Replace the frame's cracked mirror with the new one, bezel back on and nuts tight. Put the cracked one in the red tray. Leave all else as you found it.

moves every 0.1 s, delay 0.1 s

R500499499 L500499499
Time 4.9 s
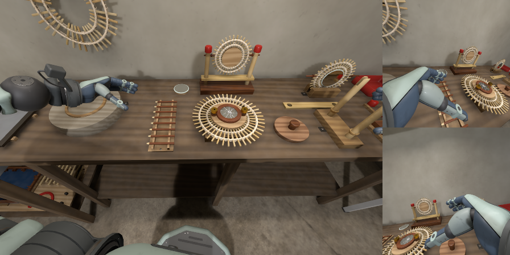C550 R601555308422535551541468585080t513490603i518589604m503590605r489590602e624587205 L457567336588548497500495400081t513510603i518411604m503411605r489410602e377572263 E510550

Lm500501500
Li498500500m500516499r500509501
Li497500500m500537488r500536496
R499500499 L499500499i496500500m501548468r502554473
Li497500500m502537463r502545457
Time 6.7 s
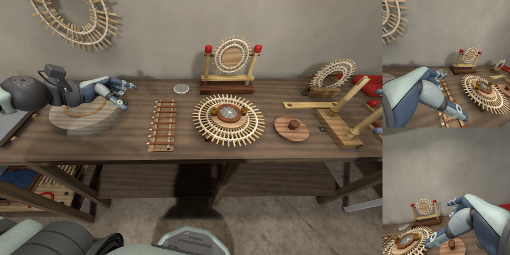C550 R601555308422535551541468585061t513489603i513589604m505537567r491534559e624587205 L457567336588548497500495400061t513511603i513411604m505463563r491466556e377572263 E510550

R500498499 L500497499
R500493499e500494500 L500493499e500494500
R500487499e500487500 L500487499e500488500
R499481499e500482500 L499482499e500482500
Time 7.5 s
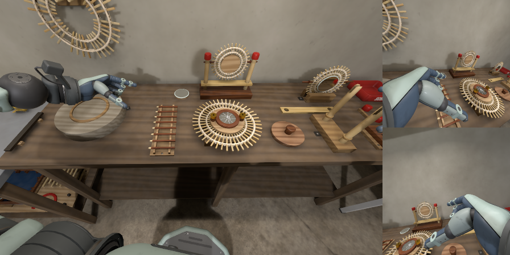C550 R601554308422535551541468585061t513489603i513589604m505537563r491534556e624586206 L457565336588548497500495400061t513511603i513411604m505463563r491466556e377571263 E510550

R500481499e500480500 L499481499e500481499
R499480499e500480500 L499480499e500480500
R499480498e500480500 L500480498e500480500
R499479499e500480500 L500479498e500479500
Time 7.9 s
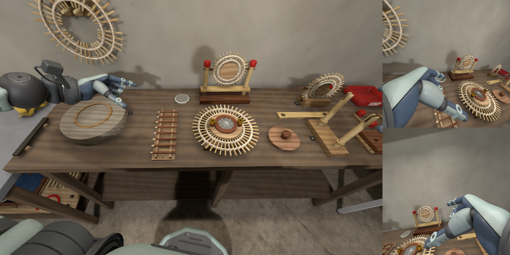C550 R601554308422535551541468585061t513489603i513589604m505537563r491534556e624586206 L457566336588548497500495400061t513511603i513411604m505463563r491466556e377571263 E510550

R500478499e500479500 L500479499e500479500
R500479499e500479500 L500479499e500479500
R500480499e500480500 L499480499e500480500
R499480499e500480500 L499480499e500480500
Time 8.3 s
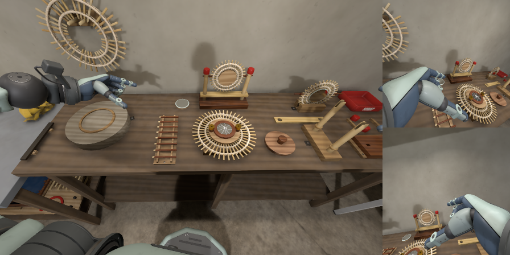C550 R601554308422536551541468585061t513489603i513589604m505537563r491534556e624585206 L458566336588548497500495400061t513511603i513411604m505463563r491466556e377570263 E510550

R499478499e500479500 L499479499e500479500
R500478499e500479500 L500479499e500479500
R500479499e500479500 L500479499e500479500
R500480498e500480500 L500479499e500479500
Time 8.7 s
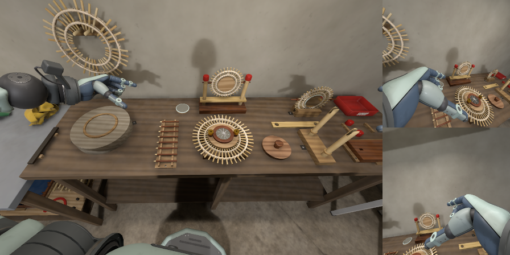C550 R601554308422535551541468585061t513489603i513589604m505537563r491534556e624586206 L457566336588548497500495400061t513511603i513411604m505463563r491466556e377571263 E510550

R499482498e499481499 L500481499e500480499
R499486499e499483498 L499486498e499484498
R500492499e499490498 L499493498
hold
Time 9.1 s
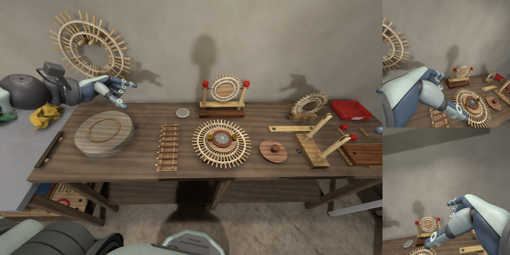C550 R601555308422536551541468585061t513489603i513589604m505537563r491534556e624587205 L457567336588548497500495400061t513511603i513411604m505463563r491466556e377571263 E510550

L500499500
hold
hold
hold
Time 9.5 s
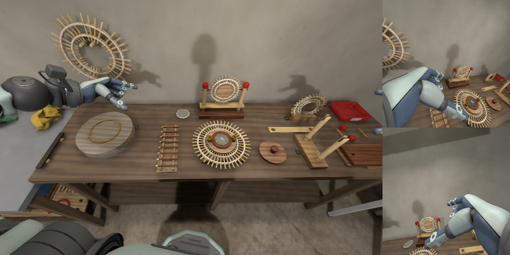C550 R601556308422536551541468585061t513489603i513589604m505537563r491534556e624587205 L457568336588548497500495400061t513511603i513411604m505463563r491466556e377572262 E510550

B501496503
B504485510
B509471520
B513458528
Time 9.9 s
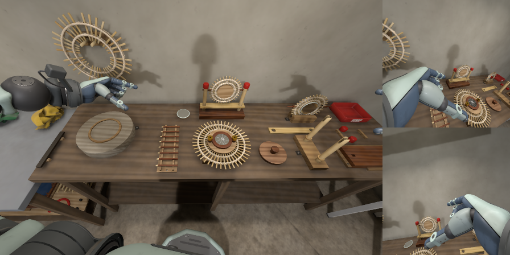C550 R601555308422536551541467585061t513489603i513589604m505537563r491534556e626587205 L458568336588547497500495400061t513511603i513411604m505463563r491466556e379572263 E510550

B516449534
B518444538
B518444539
B516448536
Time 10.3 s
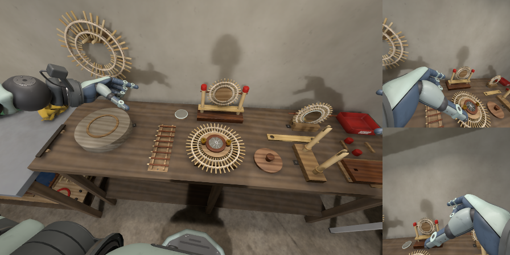C550 R602556308421535551541468585061t513489603i513589604m505537563r491534556e623587205 L458567336588548497499495400061t513511603i513411604m505463563r491466556e377571263 E510550

B514456530
B510468522
B506482513
hold
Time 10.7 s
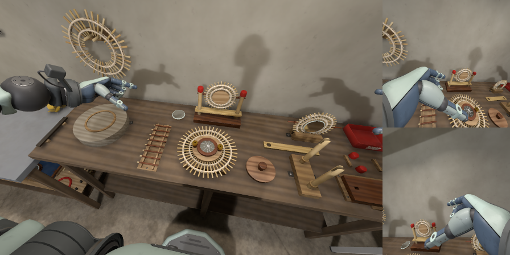C550 R601556308421535551541468586061t513489603i513589604m505537563r491534556e622587205 L457567336588548497500495400061t513511603i513411604m505463563r491466556e375572262 E510550

hold
hold
hold
hold
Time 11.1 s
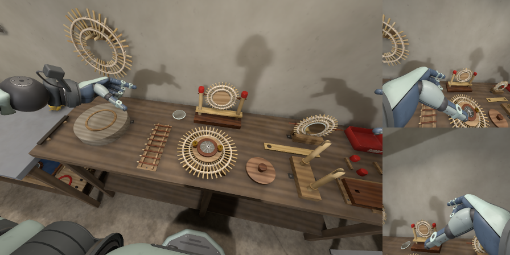C550 R601555307422536551541467585061t513489603i513589604m505537563r491534556e625587205 L457567336588547497500495400061t513511603i513411604m505463563r491466556e378572262 E510550

hold
hold
hold
hold
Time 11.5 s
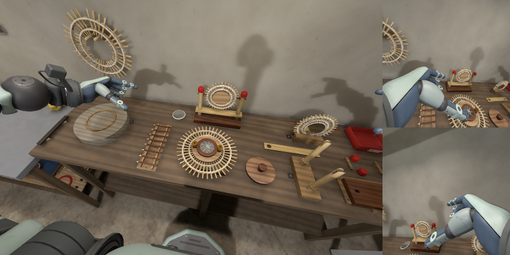C550 R601556308421535551541468585061t513489603i513589604m505537563r491534556e623587205 L457567336588548497500495400061t513511603i513411604m505463563r491466556e376571262 E510550

E494500
E478501
E462501
E458501
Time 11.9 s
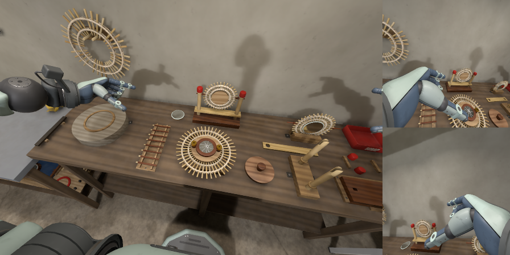C550 R599556310420536549539468586061t513489603i513589604m505537563r491534556e624587208 L455567335588548499502495400061t513511603i513411604m505463563r491466556e376571259 E508550

hold
hold
hold
hold
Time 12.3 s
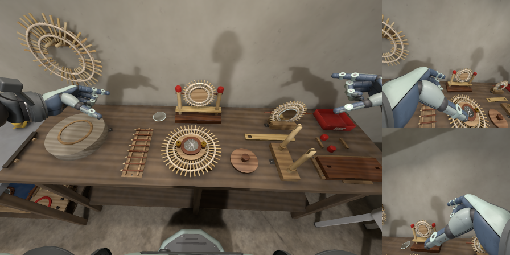C550 R587556323414535537526468591061t513489603i513589604m505537563r491534556e626587226 L441567328587548512516495401061t513511603i513411604m505463563r491466556e373571242 E500550

hold
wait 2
R493502503500498496500 L503502501501503503500
R485504509500496492500 L508505503503507507500
R474508518500493486500 L514509507505513512500
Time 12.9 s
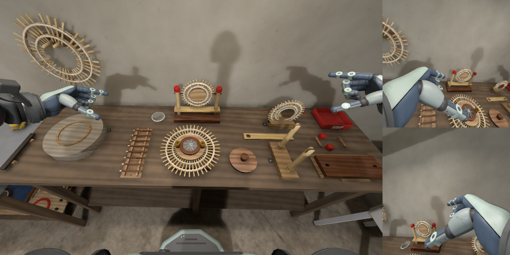C550 R586556324414537536524467591061t513489603i513589604m505537563r491534556e626586228 L441568328586549511515495401061t513511603i513411604m505463563r491466556e373571242 E500550

R465511523500490481500 L519512511506518516500
R458515525500488478500 L522515512507521518500
R455519525501487477500 L524517512508522519500t500499500i500501500
R455522522501486477500t500506502i500494502m500500499r500500499 L524518511509523518500
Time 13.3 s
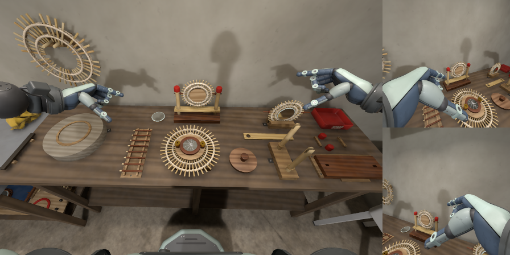C550 R572561333422558524503464593061t513489603i513589604m505537563r491534556e628573239 L448573331575566497491505400061t513511603i513411604m505463563r491466556e376562251 E500550

R456524519501486478500t500501500i500499500r501500500 L524519510510523517500t500499500
R460524515501487481500r501500500 L523520509509523515500t500497501i500502501
R464523511501487484500t500516503i500485503m500500499r500500499 L522520509509522513500t500495501i500505501
R469521508502489486500t500504501i500499500m500500501r499500500 L520518507508519511500
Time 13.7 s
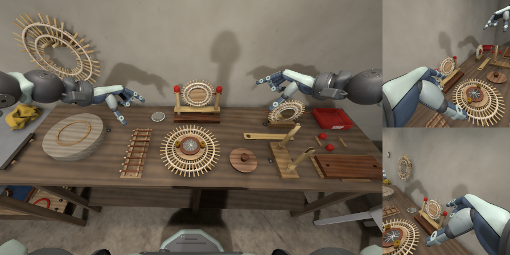C550 R553574342443582510470468590056t513492604i513584605m505537562r492534555e622556258 L458583336550585484453511412058t513508604i513413604m505463563r491466556e384551266 E500550

R472520506502490488500t500504500i500499499m500500501 L518516505507517510500
R474520504501490488500t500499499r500500501 L516514504507516509500t500497500i500502500
R475520504501490489500t500501499 L516515504506516508500t500488502i500512502m500500499r500500499
R474521503502489489500t500503499i500503498 L516516504506517507500t500498500i500502500
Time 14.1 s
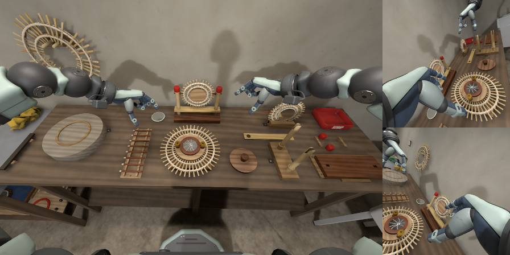C550 R543582345456590504453473584046t513498605i513578607m505537563r491534555e617552266 L464590339534592483433511426051t513504604i513418605m505463563r491466556e389548273 E500550

R474523502502489489500t500504500i500501499 L516517504506517507500t500497500i500503500
R473524501502489488500t500505500i500503499 L516517504507517507500t500500499i500500499
R472526499502488488500t500508501i499500500m500500499r500500499e476495528 L518517503508518507500t500497499i500503499m500500501
R468529497502485487500t501523499i500484501m500500497r500500498 L520521502508521507500t500497500i500504500e525500524
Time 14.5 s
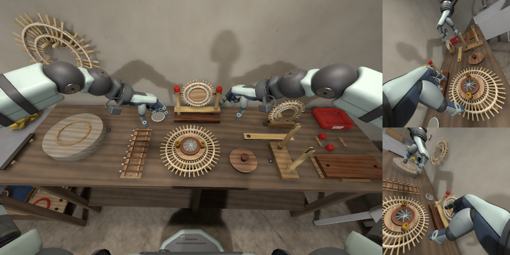C550 R531593346474597500434482573041t513503605i513576607m505537563r492534556e606546279 L472598341518597486414509449042t513498605i513424606m505463562r491466555e399544283 E500550

R466534496502483486500t500501500i500506498m500499500r499500500 L523524502509524507500t499496500i499505500
R465539494502482486500t500499500i500505498m500500501r500500501 L525527503509526507500t499495500i499506500r500500501
R467540493503483487500t499496500i500507497r500500501 L524530502509526507500t500496500
R478540494502489491500i500496498 L518534500507518505500t500497500i500505500
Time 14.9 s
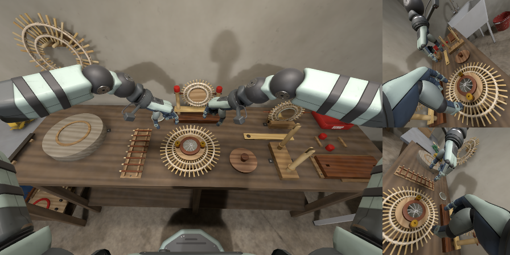C550 R517609345494600499416496554034t513510605i513577606m505536562r491534555e592545291 L481609343504600495401503483035t512494605i512430605m505463563r491466555e413544293 E500550

R490536496501495496500i500491499 L510535498504509502500t500497500
R497526498t500505499i500495500 L503527498502503500500t500497500
R500516498t501520496i501483499m500500498r500500498 L500517498t500496500
R500510499t500499500i500498500m500499500r501500500 L500510499t501491499i501510499m500500499r500500499
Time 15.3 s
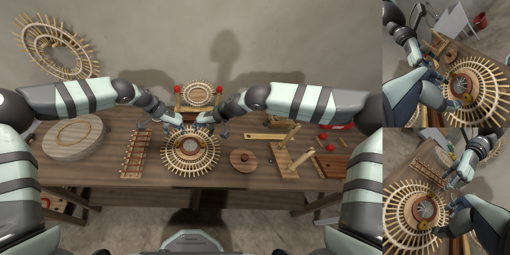C550 R513621344500600500412500547028t513512605i513570605m505537563r492534555e588548295 L485621343500600500400500496030t512491605i512434605m505463563r491466556e416548296 E500550

R500507498t500502500i500494500m500499500r501500500 L500507499500500500500t500499500i501500500
R500504499t499490501i499505500m500500501r500500501 L500504499t500499500i500498500
Rt500495500 L500502499t500502500
Lt500501500
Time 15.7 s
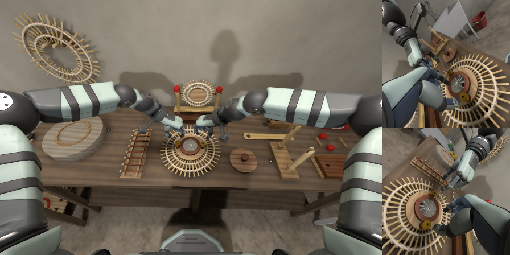C550 R513625344500600500412500547020t513517604i513563605m505536562r492534555e588550296 L485625344500600500400500497025t513487604i513436605m505463562r491466555e416550297 E500550

Rt500498500
Lr500500501
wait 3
L500499498
R500499498 L500498498
hold
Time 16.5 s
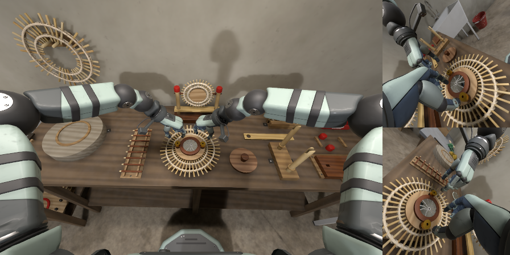C550 R513625344500600500412500547026t512513604i512567605m505537563r492534555e588550296 L485625344500600500400500496027t513488604i513434605m505463562r491466556e416550297 E500550

hold
hold
R501507499 L500508500
R501516500i500499500 L500516502t500499500i500501500
R501524501e498517507 L501524504
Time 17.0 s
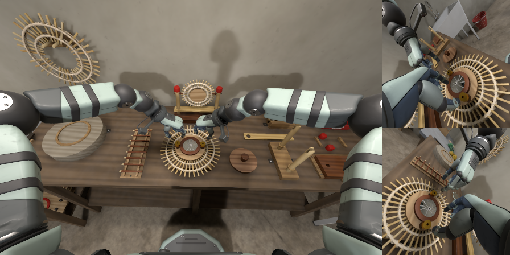C550 R513626344500600500412500547026t512513604i512567605m505537563r492534555e588551296 L485626344500600500400500496027t513488604i513434605m505463562r491466556e416550298 E500550

R502528501t500502500e499520507 L502527504t500498500i500502500
R502528500t500505500i500496500 L501526502t500496500i500504500r500500499
R501523499t501516498i501485498m500500498r500500498 L500522500t501484497i502515497m500500498r500500498e504517506
R500516498t500502500i500498500m500500499r500500501 L500515499t500498500i500502500m500500501r501500500e502513504
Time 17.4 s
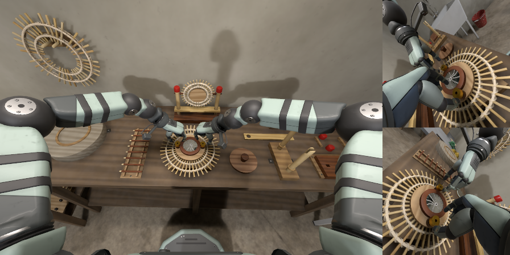C550 R514637344500600500412500547024t512514604i512565605m505537563r492534555e588558298 L485637345500600500400500497024t513486604i513436605m505463562r491466556e418556301 E500550

R499510498m500500501r500500501 L500509498m500500501e502509503
R500507499t500494501m500500501r500500501 L500506498t499507501i499493501r500500501
R500505499 L500505499
R500503499 L500502500t500501500i500499500
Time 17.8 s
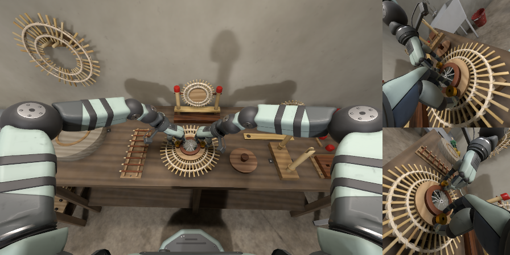C550 R514643344500600500412500547020t512517604i513562605m505537563r492534556e587561300 L485642346500600500400500496020t513483604i513438605m505463562r492466556e419560302 E500550

L500501499
R501502499500500499500
Ri500501501
L500499499
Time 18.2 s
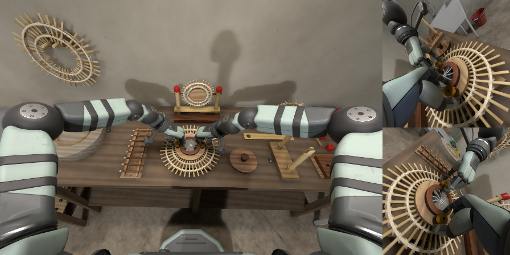C550 R513643345500600501412500547021t513516605i513562605m505537562r492534556e587561300 L485643346500600500400500496021t513484604i513437605m505463562r492466556e419561302 E500550

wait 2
Ri500502500 L500501500
R501502498 L500502499
Ri500503500 L500502499
hold
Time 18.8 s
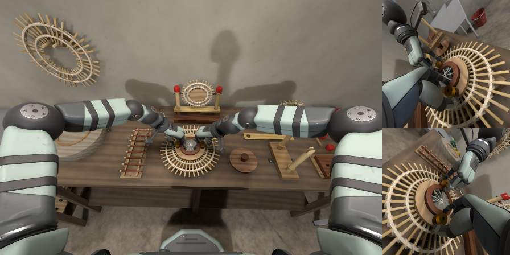C550 R514643345500600501412500547021t513516605i513562605m505537562r492534556e587561300 L485643346500600500400500497021t513484604i513437605m505463562r492466556e419561302 E500550

hold
R500499499 L500499500
R501496499t500502500i500500501 L500496500t500498500i499500500
Rt500506500i500496500 Lt500495500i500504500
R500497498 Li500504500
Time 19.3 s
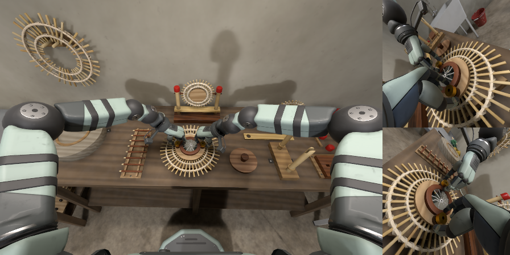C550 R514642345500600500412500547021t513516605i513564606m505537562r492534556e587561299 L485642346500600500400500497020t513483604i513437605m505463562r492466556e419560302 E500550

Rt500505500i500493500 Lt500496500i500504500
Rt500505500i500495500 L500499499t500496500i500504500
Ri500495500 Lt500501500i500504500
Rt500499500i500494500 Li500504500
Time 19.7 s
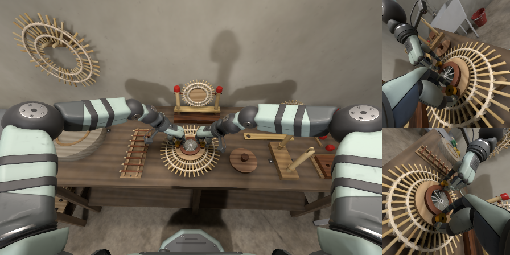C550 R514642344500600500412500547011t513522605i513556606m505536562r492534556e587560299 L485642346500600500400500496014t513479604i513443605m505463562r492466556e419560302 E500550

Rt500499500i500494500 Lt500502500i500504500
Rt501509498i501492498m500500499r500500499 Li500504500
Rt501519494i502485494m500500497r500500497 Lt500495499i500504499
Rt503526491i504479491 Lt501488498i502510497m500500498r500500498
Rt502524491i504479491m500500497 Lt501489498m500500497
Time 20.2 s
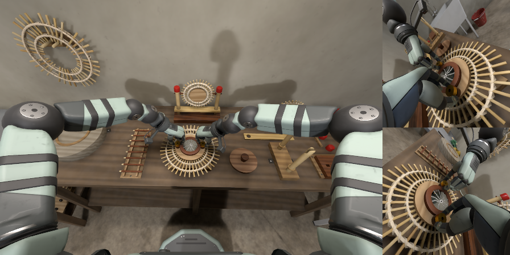C550 R514642344500600500412500547010t513523605i513554606m505537561r492534555e587560299 L486642346500600500400500497014t513481604i513445606m505463562r492466556e419560302 E500550

R500499499500498500500i503478491m500500497r500500498 L500499499500498500500t501489498r500500497
R499499499500490500500r500500498 L500499499500490500500i501510497m500500497
R499499499500481500500t505523492m500500497r500500498 L500499498500481500500t501489497m500500497r500500498
R499499498500476500500 L500499498500477500500t501488497r500500498
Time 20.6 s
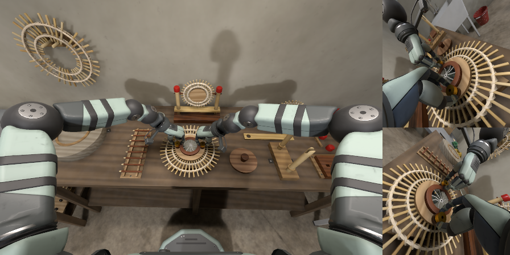C550 R514642344500600500408500539006t508525604i523551605m505537557r492534551e586560300 L485642346500600500401500487012t512479604i513447605m505463559r492466553e416560301 E500550

R499499498500474500500t511522492i494479490m500500497r500500498 L500499499501474500500t502489498i501508498m500500497r500500498
R500499498500467500500 L500499499501467501500r500500498
R500499499500458500500t513523492m500500498r500500498 L500498499500459501500m500500498r500500498e497502499
R500499500500455500500i501479491m500501498r500501498 L500499499500455500500t504489497i501510497m500500498r500499498
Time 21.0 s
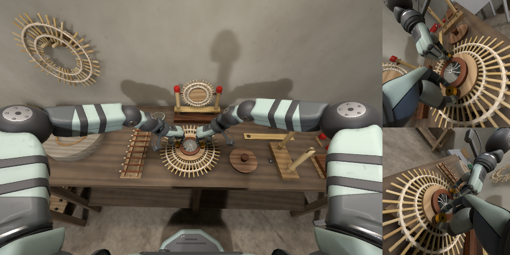C550 R514642344500600500400500503008t510524604i516553605m505537555r492534550e581559302 L485642346500600500412500452011t511479604i513447605m505463556r492466551e414560299 E500550

R500500499500454500500t506524491i503480492 L499499500500454500500t504487497i502513496m500500498r500499498
R501499498500454500500t500524491 L500499500501455500500t504491498i501509497r500499498
R501499497500457499500 L500499499501457501500t503491498m500499498e536497514
R501499497500472499500t496521492r500501499 L501498499501472500500r500499499
